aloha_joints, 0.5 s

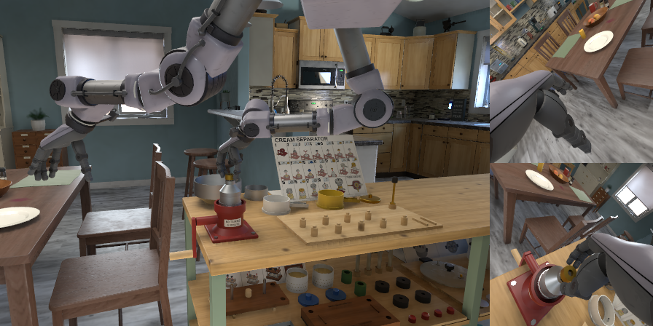R joints -28 4 114 -21 -58 42, 309 -343 997, -2 -1 -100, 84 -55 -1, 38, tips 15 20 124, 23 73 125, 5 73 125, -11 40 66, -27 38 59. L joints 34 -19 55 157 54 -167, 641 -27 1046, 0 0 -100, -100 0 0, 96, tips 15 12 123, 26 -105 124, 5 -106 125, -16 -106 122, -40 -102 103. Torso joints 712. Base. Camera 24 682 1241, 22 -96 -19, -97 -23 0
[0.588, -0.324, 0.956, 2.736, 0.937, -2.911, 1.00, 0.015, 0.012, 0.123, 0.026, -0.105, 0.124, 0.005, -0.106, 0.125, -0.016, -0.106, 0.122, -0.040, -0.102, 0.103, -0.484, 0.069, 1.997, -0.363, -1.015, 0.734, 0.40, 0.015, 0.020, 0.124, 0.023, 0.073, 0.125, 0.005, 0.073, 0.125, -0.011, 0.040, 0.066, -0.027, 0.038, 0.059, 0.712, 0.000, 0.000, 0.000]

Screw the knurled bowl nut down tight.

[0.588, -0.323, 0.956, 2.736, 0.936, -2.911, 1.00, 0.015, 0.012, 0.123, 0.026, -0.105, 0.124, 0.005, -0.106, 0.125, -0.016, -0.106, 0.122, -0.040, -0.102, 0.103, -0.535, 0.611, 2.048, 0.791, -0.848, -0.459, 0.40, 0.015, 0.020, 0.124, 0.023, 0.073, 0.125, 0.005, 0.073, 0.125, -0.011, 0.040, 0.066, -0.027, 0.038, 0.059, 0.712, 0.000, 0.000, 0.000]
